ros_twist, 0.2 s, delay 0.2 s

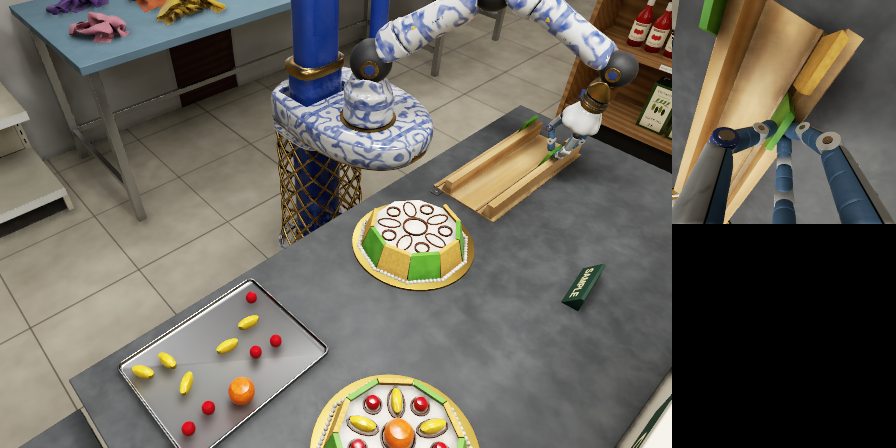R 525 212 915, -24 0 -97, 97 0 -24, 9, tips 0 -18 146, 8 5 147, -9 5 147. Base. Camera 931 -932 1675, -53 49 -69, 68 74 1

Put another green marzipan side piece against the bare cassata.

twist: {linear: {x: 0.001, y: 0.001, z: 0.054}, angular: {x: 0.00, y: 0.00, z: 0.00}}
gripper: {position: 0.000}
thumb: {thumb_x: 0.000, thumb_y: 0.020, thumb_z: -0.005}
index: {index_x: -0.019, index_y: -0.007, index_z: -0.009}
middle: {middle_x: 0.017, middle_y: -0.015, middle_z: -0.011}
cmd_vel: {linear: {x: 0.000, y: 0.000}, angular: {z: 0.00}}
